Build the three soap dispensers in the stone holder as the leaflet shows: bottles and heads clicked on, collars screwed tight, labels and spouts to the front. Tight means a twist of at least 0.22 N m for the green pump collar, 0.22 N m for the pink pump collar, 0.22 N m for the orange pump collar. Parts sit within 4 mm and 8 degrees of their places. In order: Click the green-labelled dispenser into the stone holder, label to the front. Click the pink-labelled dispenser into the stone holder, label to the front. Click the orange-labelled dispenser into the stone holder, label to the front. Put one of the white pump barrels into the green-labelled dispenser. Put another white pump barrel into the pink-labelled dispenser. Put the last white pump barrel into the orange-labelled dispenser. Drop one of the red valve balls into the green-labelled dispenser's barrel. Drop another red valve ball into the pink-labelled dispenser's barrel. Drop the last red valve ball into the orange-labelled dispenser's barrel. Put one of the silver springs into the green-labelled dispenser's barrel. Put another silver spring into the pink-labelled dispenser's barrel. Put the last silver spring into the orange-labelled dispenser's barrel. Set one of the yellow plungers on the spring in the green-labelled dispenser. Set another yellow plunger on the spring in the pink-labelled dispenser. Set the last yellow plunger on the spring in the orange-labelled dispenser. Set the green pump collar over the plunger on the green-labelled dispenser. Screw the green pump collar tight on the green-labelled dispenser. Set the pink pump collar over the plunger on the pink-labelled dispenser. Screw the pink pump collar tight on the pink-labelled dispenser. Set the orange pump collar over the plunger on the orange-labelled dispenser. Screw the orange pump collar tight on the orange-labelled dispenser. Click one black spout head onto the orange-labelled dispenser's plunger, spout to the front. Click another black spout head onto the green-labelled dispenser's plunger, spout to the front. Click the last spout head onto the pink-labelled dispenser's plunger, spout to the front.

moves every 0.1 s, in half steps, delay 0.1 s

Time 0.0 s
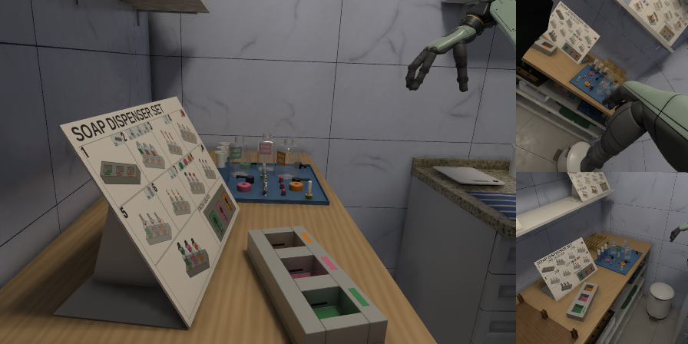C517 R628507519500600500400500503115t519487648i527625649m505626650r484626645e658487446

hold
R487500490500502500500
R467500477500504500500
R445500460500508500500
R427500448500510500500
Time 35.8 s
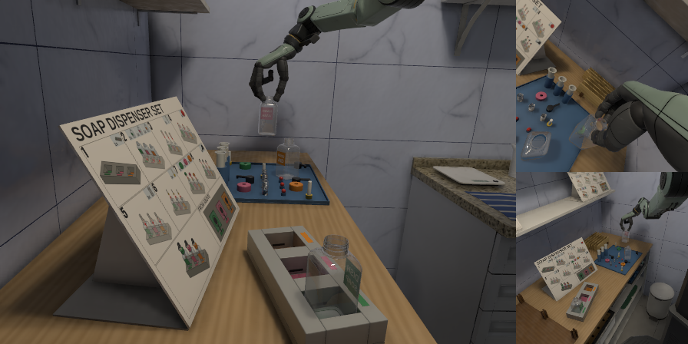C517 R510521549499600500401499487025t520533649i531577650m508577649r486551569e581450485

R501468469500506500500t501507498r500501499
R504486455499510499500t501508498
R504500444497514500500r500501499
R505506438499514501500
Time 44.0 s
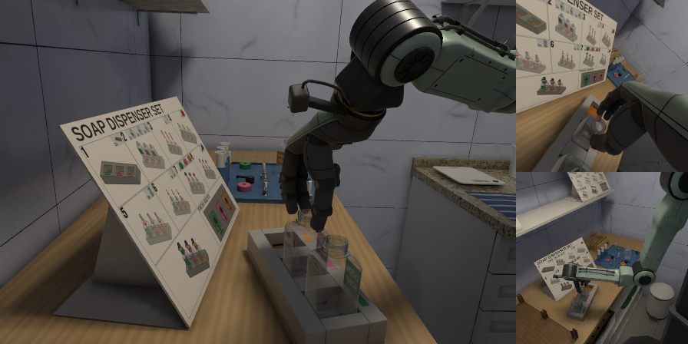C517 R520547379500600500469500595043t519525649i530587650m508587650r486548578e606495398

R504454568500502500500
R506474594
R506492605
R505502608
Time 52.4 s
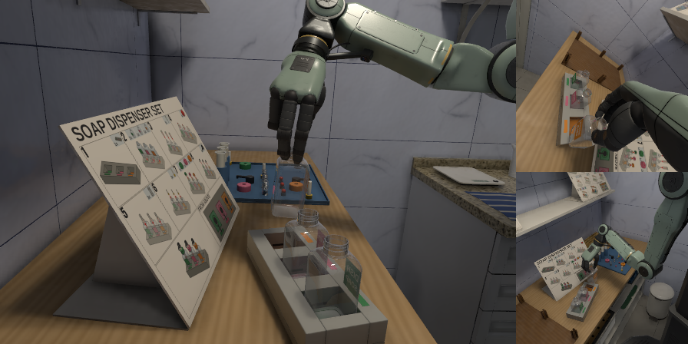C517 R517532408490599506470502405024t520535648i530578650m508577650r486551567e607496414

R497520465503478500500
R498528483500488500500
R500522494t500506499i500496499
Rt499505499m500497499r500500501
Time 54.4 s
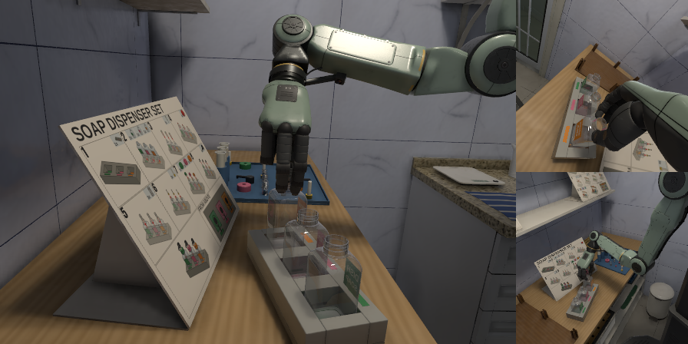C517 R514544401498600500489500401024t519534649i531577650m508577650r486550570e598494415

R501498499
R500500500t502508498i499496499m500496498r500500501
R499512501t503515496i499493498m500493497
R499522501t503523493i498489497m499490496r500501500
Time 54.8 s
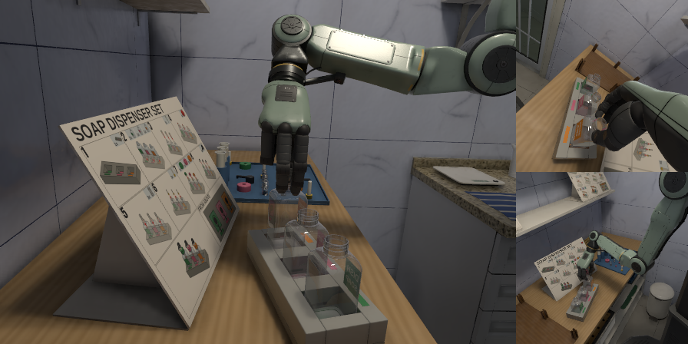C517 R515544401498600500489500401024t519534649i531577650m508577650r486550570e598494415

R500524500r500501498
R501524499m499490496
R501520499t501521494i498488497r500500498
R500516500
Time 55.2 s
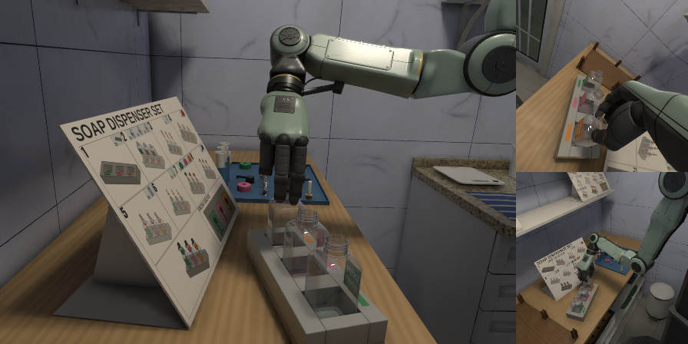C517 R514549401498600500489500401022t521536648i531577650m508577649r486551569e598494415

R501520501t501524492i498487496m500489495
R503526500t502527490i498486495m500488495
R501528499t502531488i498485495m500487495
R501532499r500501499
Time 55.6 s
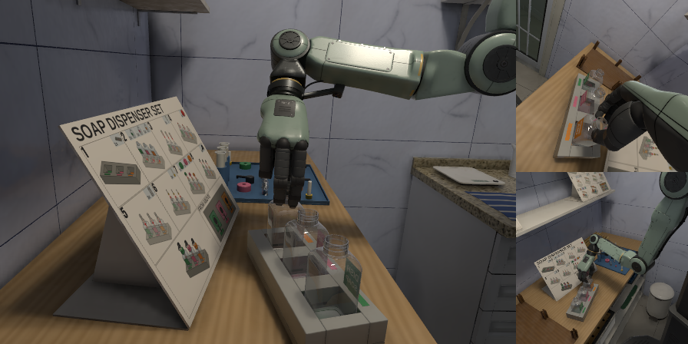C517 R514550401497600500489499401022t520535648i530576649m508576648r486551568e598494415

R503534500t503531489
hold
hold
R503516500t501516496i499493498m500494499
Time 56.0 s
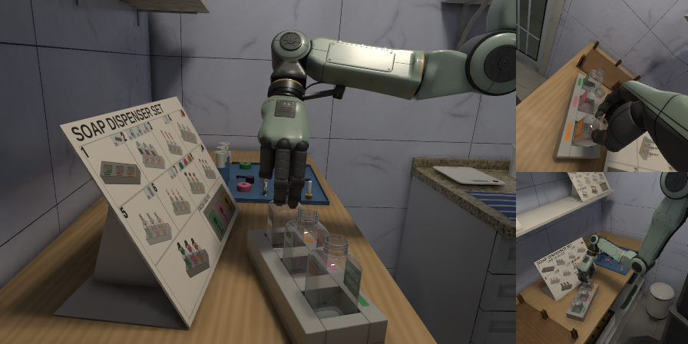C517 R514550401496600499489499401021t520535648i530576649m508575647r486552567e598494415

R503502500t500501500i500500501m500500501
R501500499t500499500i500501500
R503500500m500501500
Rt500500499i500501499m500501499
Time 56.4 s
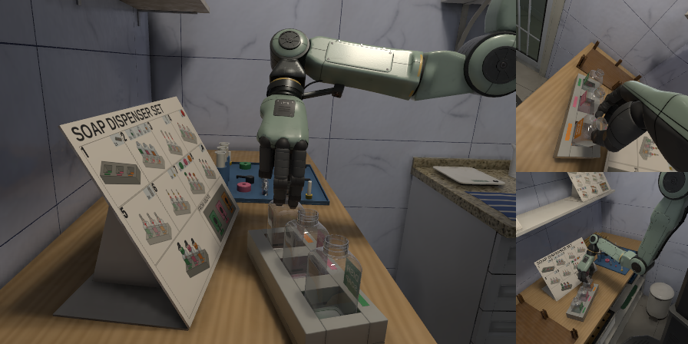C517 R514550401498600500489500401025t520533648i531577650m508576648r486552567e598494415

Rm500501499
Rt500495500i500505500m500505500r500500501
R500500500t500492501i500507501m500509501r500498505
Ri500507501m500510502r500496508
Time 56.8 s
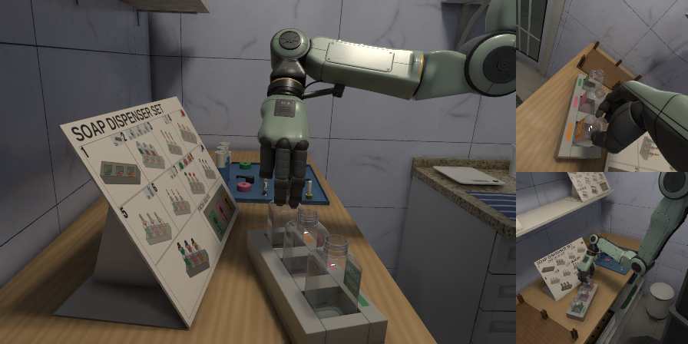C517 R515550401498600500489500401028t520532648i531579649m508579648r486552567e598494415

R500498500t499497500m500505501r500497508
R500478500m500500501r500499506
R499452501r500500504
R491444517500512500500r500500503
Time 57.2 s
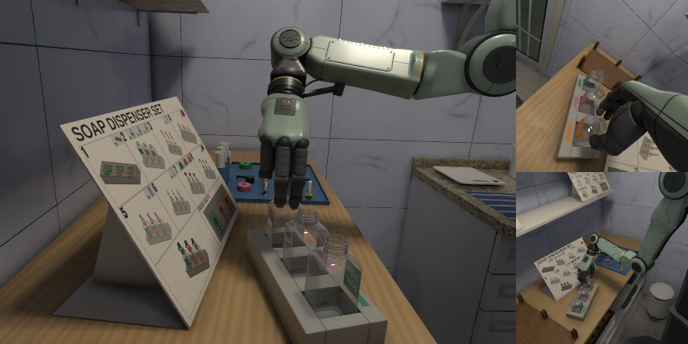C517 R515548401498600500489500401042t520525648i531586650m508587649r486548576e598494415

R483450538499526499500
R477468557499534499500
R473490570499536499500
R468502574500536500500
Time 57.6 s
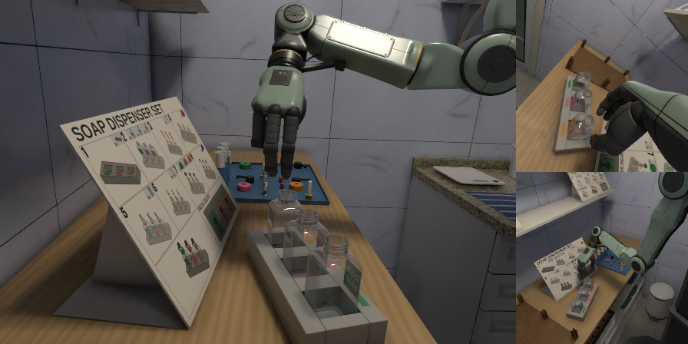C517 R511537409498600500473499404041t519526648i531586650m508586650r486548579e597494417

R468502574500536500500
R468502574500538500500
R468502574500538500500
R470502576500536500500
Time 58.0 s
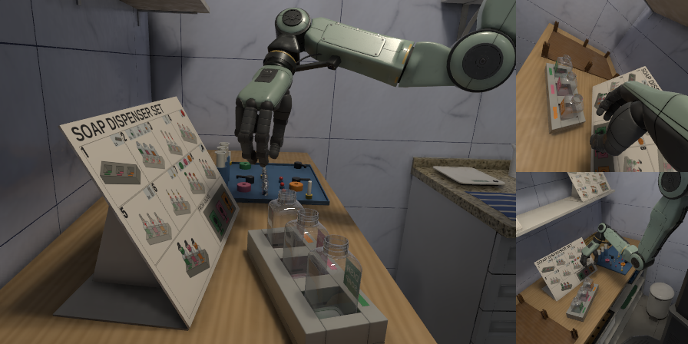C517 R504538425499600499447499415041t519526648i531586650m508586650r486548579e595493421

R470502576503536500500
R468504574503536500500
R468502574501536501500
R468502574500536500500
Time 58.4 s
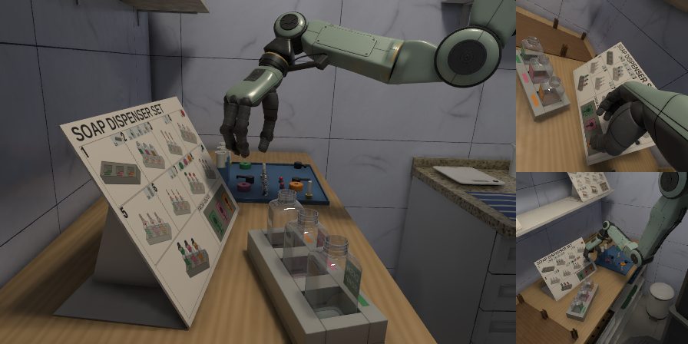C517 R497538442499600499426499433041t519526648i531586650m508586650r486548579e592491426

R468502574500536500500
R470502573503536500500
R470502576503536500500
R468502574501536501500
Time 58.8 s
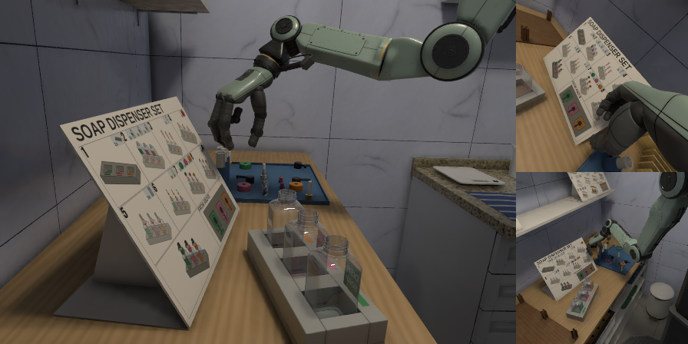C517 R491539458499600499410499456041t519526648i531586650m508586650r486548579e589489431

R468502574501538501500
R470502573501538499500
R467502573501536499500
R470506570503534500500
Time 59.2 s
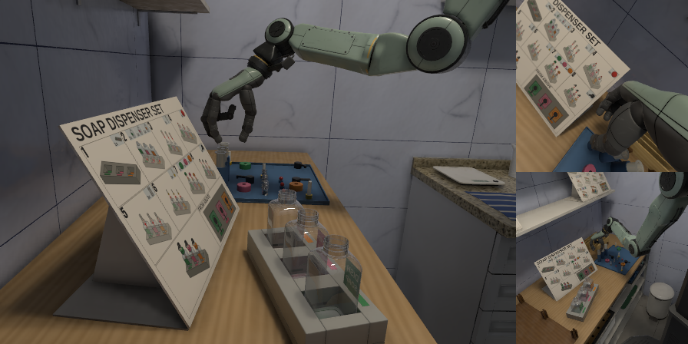C517 R484539475500600499401500483041t519526648i531586650m508586650r486548579e584485437

R473514564503534500500
R480526543503524500500
R491536520501512501500
R497528503
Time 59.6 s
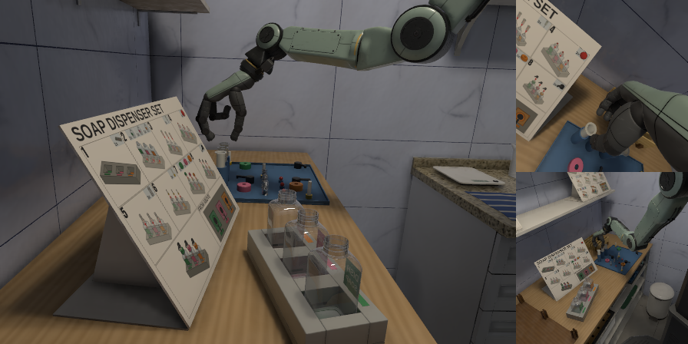C517 R478542488500600499400500506041t519526648i531586650m508586650r486548579e578481442

R499510499
hold
hold
R502512493
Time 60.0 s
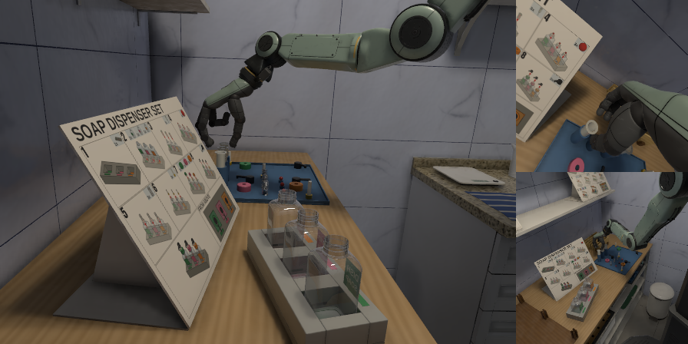C517 R478546489500600500400500508041t519526648i531586650m508586650r486548579e578481442

R502522487t500501501i500498500m501498500
R503526489t500504501i500494500m501495500
R503520494t500508500m500492500
R501512499t500506500i500494500m500495500
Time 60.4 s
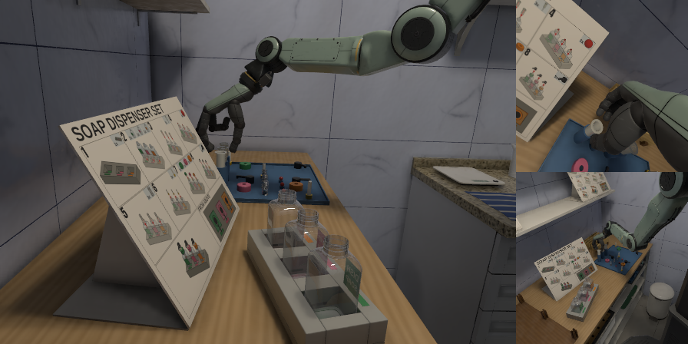C517 R478549487500600500400500508038t519527649i531584650m508584650r486548579e579481441

R500504500t500505500i500494500m500495500
Rt500504500
Rt500502499i500499499m500499499
Rt500504498m500499499r500500497
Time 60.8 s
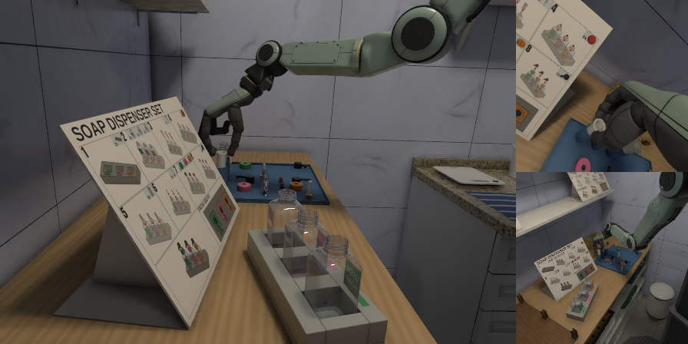C517 R478551487500600500400500508026t519532649i531577650m508578650r486548579e579481441

Rt501506498i500498499m500497499r500500496
Rt501505499
Ri499497500r500501497
R500492500
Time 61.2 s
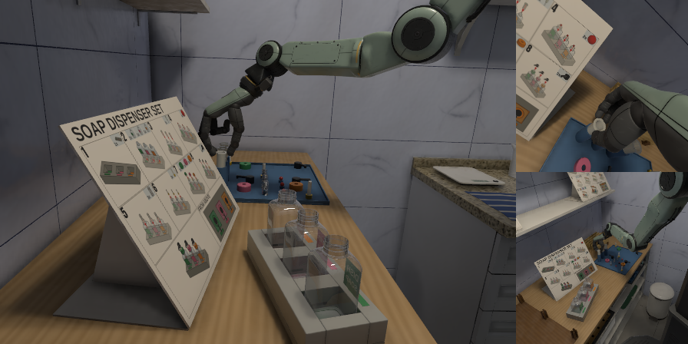C517 R478551487500600500400500508025t520533648i531577650m509578650r486548576e579481441

R500460500
R500428500
R500418500
R500424500
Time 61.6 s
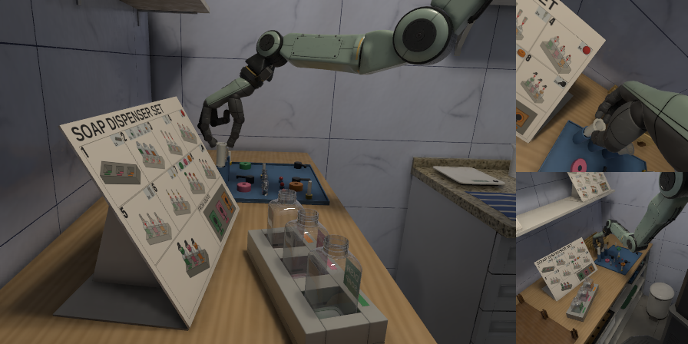C517 R478543487499600500400499508025t520533648i530577650m508578650r486549574e580482440

R499448501
R499468499
R502466493
R506454480
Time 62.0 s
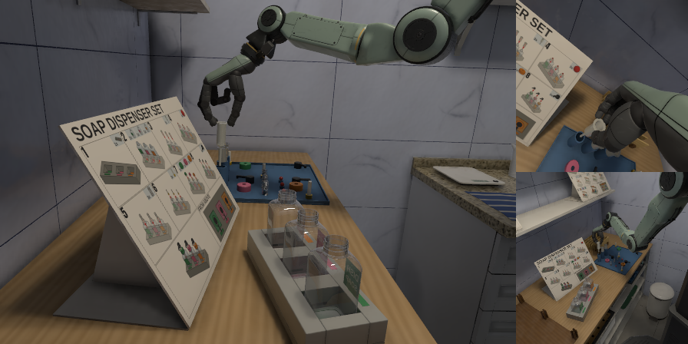C517 R478531487499600500400499508025t520533648i530577650m508578650r486549574e579482440

R518458450500498500500
R530472422
R537486405500496497500
R535490401
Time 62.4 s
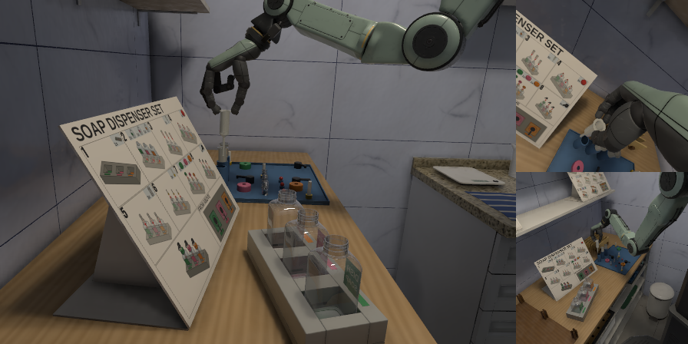C517 R482522477499600500400499507025t520533648i530577650m508578650r486549574e584486435

R535490401499498499500
R537490402497496500500
R537492402
R538492401499496499500
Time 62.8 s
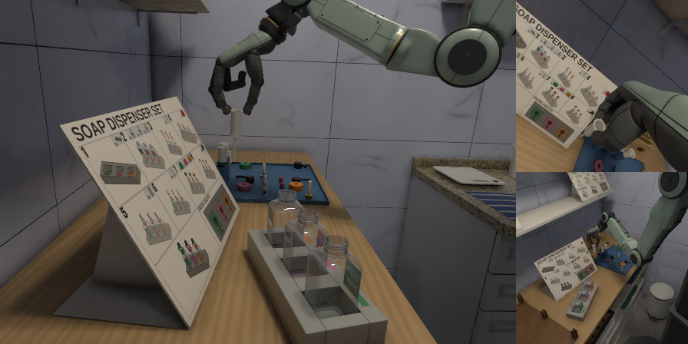C517 R490520455499600500400499505025t520533648i530577650m508578650r486549574e594492424

R537490399
R534490402500496500500
R535490403
R537490402499496499500
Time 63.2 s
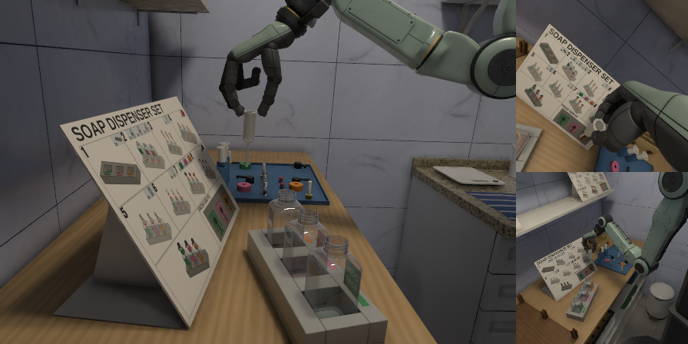C517 R498517434499600501400499503025t520533648i530577650m508578650r486549574e604495415

R537490402
R535490403499498499500
R535490403499496499500
R535490403
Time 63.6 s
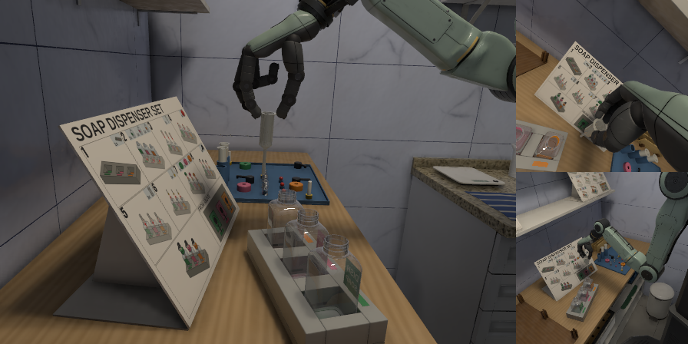C517 R506515412499600501400499501025t520533648i530577650m508578650r486549574e613497410

R537490405499496499500
R538490403
R537490402497496500500t499505499r500500499
R535488403
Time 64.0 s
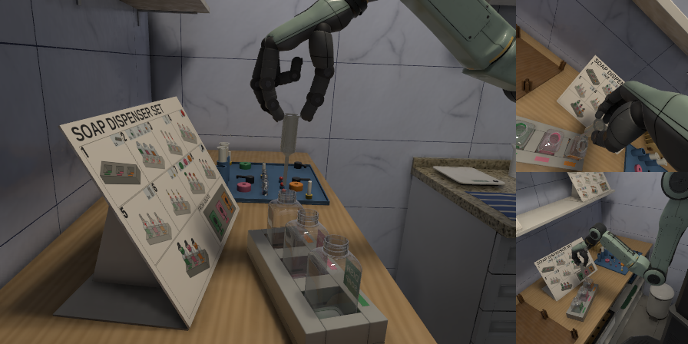C517 R514513391500600501400500498025t520533648i530577650m508578650r486549574e618497409

R535488403499496499500
R534490405
R532500409499498499500
R529510420499496499500
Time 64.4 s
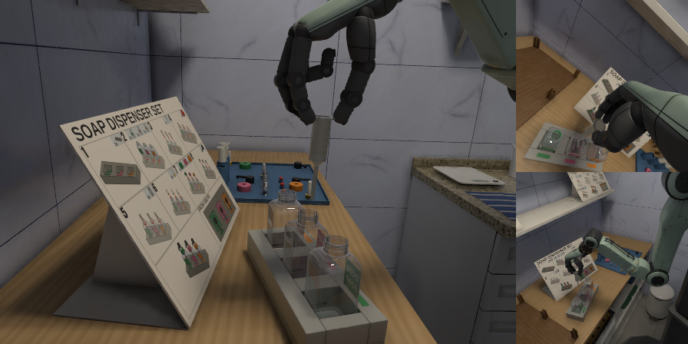C517 R522510370499600501400499496025t518533648i530577650m508578650r486549573e619497407

R520526448
R508536479
R503524497t501505499
R500508503
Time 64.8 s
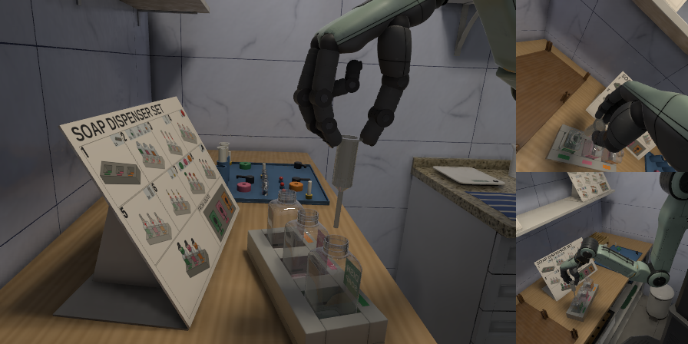C517 R527515358500600501400500495025t518533648i530577650m508578650r486549573e619497407

R499500501
hold
hold
hold
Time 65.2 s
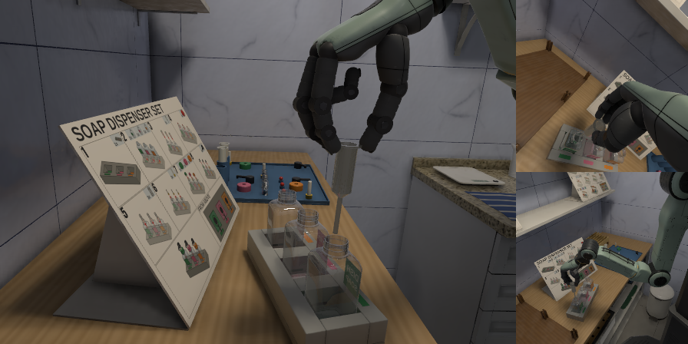C517 R527516358500600500400500495025t519533648i530577650m508578650r486549573e620497407

R497526500500500497500
R497554500499500496500
R497568500499500496500
R499566501t502505500m499497499
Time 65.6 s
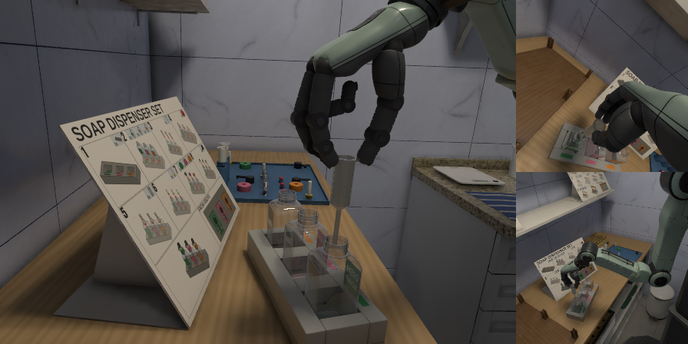C517 R526522357502600500400502494025t519533648i530577650m508578650r486549573e621497408

R499554501
R500542500500500500500
R501546501
R500554500
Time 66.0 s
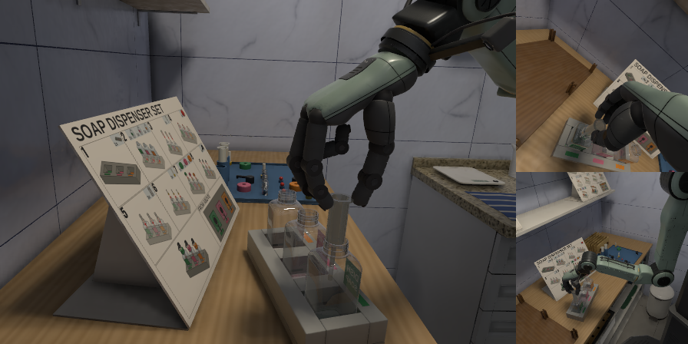C517 R526534358503600500400503494025t520533649i530577650m508577650r486549573e623497409

R500552500
R500544500t499505499i500498500
R501524501
R501508501
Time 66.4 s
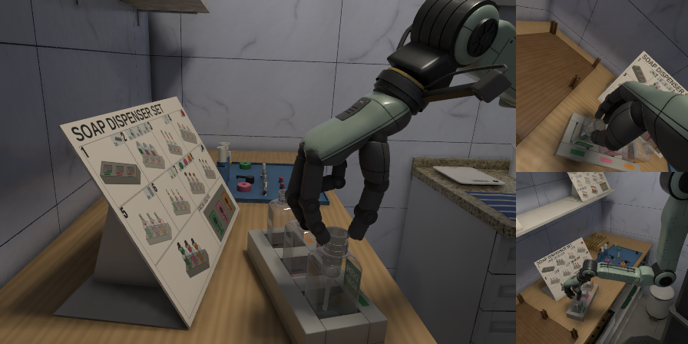C517 R526545358503600500400503494024t520533649i530577650m508577650r486549573e625497411

R500500500
hold
Rt500503499i500499499m500498499
Rt500501500i500499500m500499500
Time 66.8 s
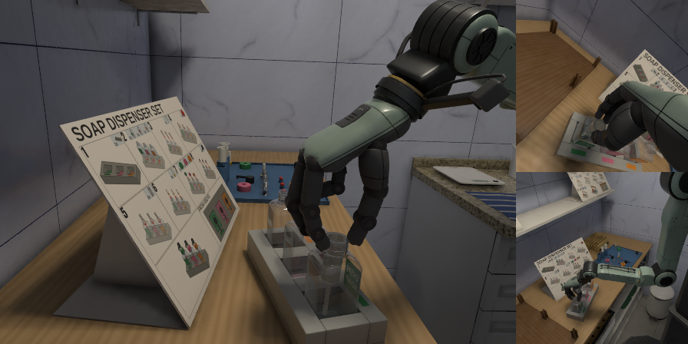C517 R526546358503600500400503494024t519533649i531576650m508577650r486549573e626497411

R500502500t500499500i500501500m500501500
hold
R500502500t500499500i500501500m500501500
R500502500t500499500i500502500m500501500
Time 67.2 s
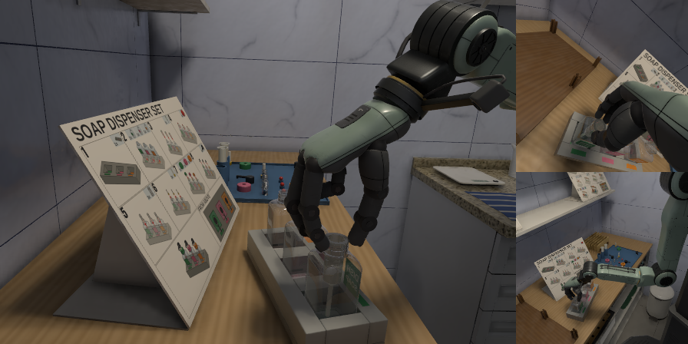C517 R526546358503600500400503494027t519532649i531577650m508578650r486549573e626497411

Rt500497500i500504500m500503500
Rt500494500i500508500m500507500r500500502
Rr500499504
Rt500498500r500499505
